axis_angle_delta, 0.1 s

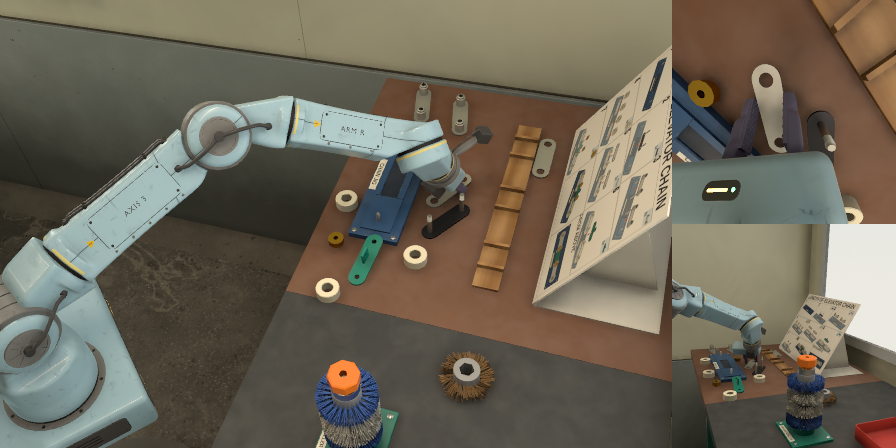R 827 -40 15, 48 10 -87, 20 -98 0, 29. Base. Camera 245 -832 1056, 26 61 -75, 87 -49 -10

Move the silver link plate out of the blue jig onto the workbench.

gripper: 4.4
